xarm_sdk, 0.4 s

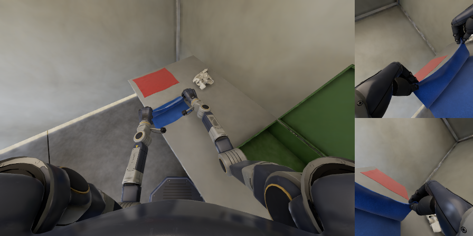R 696 -44 97, 61 28 -74, 67 32 67, 0, tips 12 41 125, 21 50 125, 3 50 127, -13 47 121, -27 49 109. L 555 174 94, 66 5 -75, -74 -7 -66, 0, tips 15 -43 125, 21 -52 126, 3 -49 125, -13 -47 122, -27 -49 109. Base. Head 0 57. Camera 103 0 723, 54 0 -84, 0 -100 0
right.set_servo_cartesian([695.9, -43.7, 97.1, 137.9, 0.3, 115.0])
right.set_gripper_position(0)
right.move_thumb(12.4, 40.7, 124.6)
right.move_index(20.9, 49.9, 125.4)
right.move_middle(3.4, 50.4, 127.3)
right.move_ring(-12.6, 46.7, 121.1)
right.move_little(-27.4, 48.8, 109.2)
left.set_servo_cartesian([555.4, 174.1, 94.3, -138.4, -0.3, -85.1])
left.set_gripper_position(0)
left.move_thumb(14.6, -42.5, 125.0)
left.move_index(21.0, -52.2, 126.2)
left.move_middle(3.2, -48.7, 125.3)
left.move_ring(-12.7, -47.1, 121.7)
left.move_little(-27.2, -49.3, 109.4)
base.move(0.0, 0.0, 0.0)
head.move(0.0, 57.1)

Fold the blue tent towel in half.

right.set_servo_cartesian([673.1, -58.9, 70.3, 138.0, 0.3, 115.0])
right.move_thumb(16.9, 61.4, 116.5)
right.move_index(19.6, 39.2, 120.9)
right.move_middle(4.5, 41.6, 122.7)
right.move_ring(-12.6, 46.6, 121.1)
right.move_little(-27.3, 48.8, 109.2)
left.set_servo_cartesian([531.9, 158.5, 67.5, -138.4, -0.2, -85.1])
left.move_thumb(17.0, -63.3, 116.7)
left.move_index(19.6, -37.2, 119.9)
left.move_middle(4.7, -43.4, 122.9)
left.move_little(-27.1, -49.3, 109.4)
base.move(0.0, -0.2, 0.0)
head.move(0.2, 57.0)
